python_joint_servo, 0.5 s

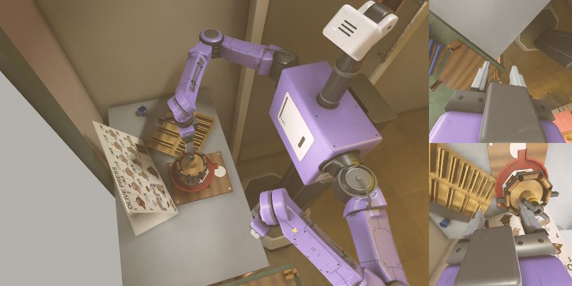R joints 93 43 92 106 -50 -114 -83, 481 -137 217, 1 0 -100, -7 100 0, 77. L joints 77 81 120 140 -33 -128 45, 332 262 260, 0 0 -100, -87 -49 0, 47. Torso joints 798. Base. Camera 541 406 1085, -16 -49 -86, -96 28 2
right.servo_j([1.621, 0.750, 1.605, 1.855, -0.872, -1.984, -1.449])
right.gripper.move(0.077)
left.servo_j([1.337, 1.416, 2.096, 2.446, -0.569, -2.232, 0.782])
left.gripper.move(0.047)
torso.move(0.798)
base.move(0.000, 0.000, 0.000)

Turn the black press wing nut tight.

right.servo_j([1.612, 0.766, 1.618, 1.916, -0.863, -1.995, -1.508])
left.servo_j([1.338, 1.428, 2.100, 2.460, -0.568, -2.226, 0.781])
